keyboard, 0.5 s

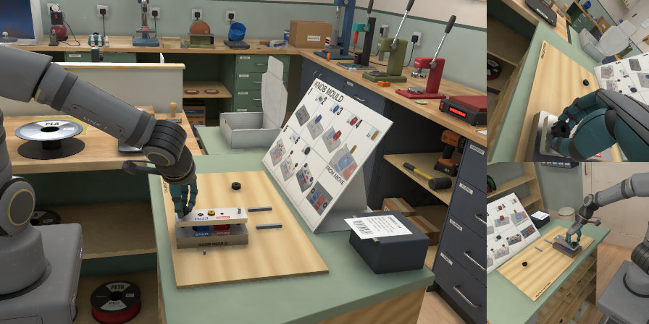R -100 459 812, 0 100 0, 30 0 95, 19, tips 12 25 104, 21 57 105, 5 55 105. Base. Camera 1398, 2 39 92, 100 -5 0

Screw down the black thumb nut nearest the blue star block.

> w1 e41 x14 thumb 0 0 -1 index -1 1 0
